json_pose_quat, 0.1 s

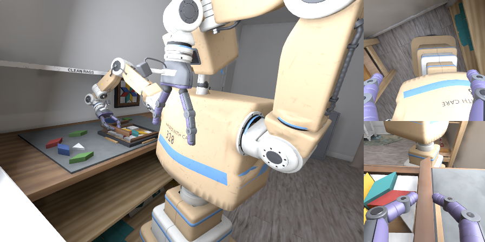R 177 -479 856, -30 82 -49, 94 34 0, 20, tips 0 -18 146, 0 19 146. L 227 97 1032, 0 0 -100, -1 -100 0, 126, tips 0 75 146, 0 -74 147. Base. Camera 449 401 1145, -62 -75 -24, -78 61 11
{"right": {"position": [0.177, -0.479, 0.856], "rotation": [0.413, -0.495, -0.708, -0.287], "gripper": 0.020, "thumb": [0.000, -0.018, 0.146], "index": [0.000, 0.019, 0.146]}, "left": {"position": [0.227, 0.097, 1.032], "rotation": [0.000, 1.000, -0.004, -0.001], "gripper": 0.126, "thumb": [0.000, 0.075, 0.146], "index": [0.000, -0.074, 0.147]}, "base": [0.000, 0.000, 0.000]}

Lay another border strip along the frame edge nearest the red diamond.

{"right": {"position": [0.177, -0.479, 0.851], "gripper": 0.005, "thumb": [0.000, -0.013, 0.144], "index": [0.000, 0.010, 0.144]}}
